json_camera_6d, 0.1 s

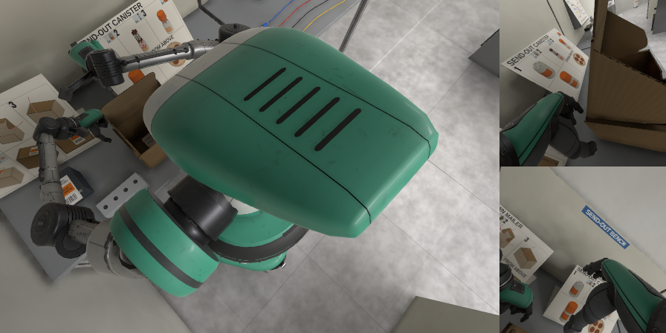R -442 -265 727, -27 8 96, -67 -73 -13, 96, tips 15 -12 123, 21 105 124, 4 106 126, -12 104 122, -28 101 104. L -506 -133 944, 23 34 91, -22 93 -29, 40, tips 15 -9 124, 15 -85 126, 6 -43 74, -10 -40 66, -21 -39 59. Base. Camera 1846, 2 -33 -94
{"right": {"position": [-0.442, -0.265, 0.727], "rotation": [-0.694, 0.675, -0.252, -0.666, -0.734, -0.131], "gripper": 0.096, "thumb": [0.015, -0.012, 0.123], "index": [0.021, 0.105, 0.124], "middle": [0.004, 0.106, 0.126], "ring": [-0.012, 0.104, 0.122], "little": [-0.028, 0.101, 0.104]}, "left": {"position": [-0.506, -0.133, 0.944], "rotation": [0.950, 0.133, -0.284, -0.217, 0.933, -0.288], "gripper": 0.040, "thumb": [0.015, -0.009, 0.124], "index": [0.015, -0.085, 0.126], "middle": [0.006, -0.043, 0.074], "ring": [-0.010, -0.040, 0.066], "little": [-0.021, -0.039, 0.059]}, "base": [0.000, 0.000, 0.000]}

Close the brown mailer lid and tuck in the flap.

{"right": {"position": [-0.435, -0.262, 0.734], "rotation": [-0.713, 0.657, -0.246, -0.649, -0.751, -0.125], "gripper": 0.096, "thumb": [0.015, -0.012, 0.123], "index": [0.020, 0.106, 0.124], "middle": [0.004, 0.106, 0.126], "ring": [-0.012, 0.106, 0.122], "little": [-0.028, 0.105, 0.102]}, "left": {"position": [-0.502, -0.135, 0.947], "rotation": [0.948, 0.141, -0.287, -0.225, 0.931, -0.288], "gripper": 0.040, "thumb": [0.015, -0.009, 0.124], "index": [0.015, -0.084, 0.126], "middle": [0.006, -0.043, 0.074], "ring": [-0.010, -0.040, 0.066], "little": [-0.021, -0.039, 0.059]}, "base": [0.000, 0.000, 0.000]}
